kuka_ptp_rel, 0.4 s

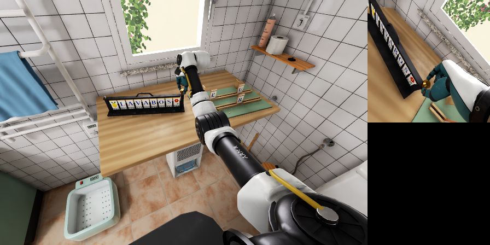R joints 64 15 53 19 -80 -17, 699 -350 127, 0 0 -100, 99 16 0, 15, tips 16 25 125, 15 66 125, 7 45 69, -10 41 62, -22 41 56. Torso joints 328. Base. Camera 91 -42 570, 62 -33 -72, -45 -89 2

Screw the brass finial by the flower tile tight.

PTP_REL {A1 0.02, A2 0.02, A3 -0.06, A4 0.03, A5 0.03, A6 -0.03}
GRIP(7.1)
SET_thumb({thumb_x -17.8, thumb_y 8.4, thumb_z 0.1})
SET_index({index_x 16.7, index_y -7.8, index_z 0.1})
